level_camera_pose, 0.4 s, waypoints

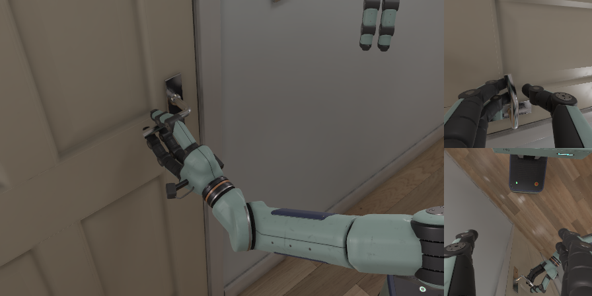R 265 481 841, 0 100 0, -9 0 -100, 152, tips 0 -92 177, 15 90 178, -15 90 178. L -134 689 771, -63 -23 74, 15 -97 -17, 20, tips 0 19 176, 15 -26 181, -15 -21 179. Camera 1721, -1 70 71, 100 1 0
R566620460500600500491500400152t500500500i500500500m500500500 L467672443437477574515403483020t500500500i500500500m500500500

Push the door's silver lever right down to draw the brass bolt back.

L466674442437477574515403483028t500512500i500506493m500494498
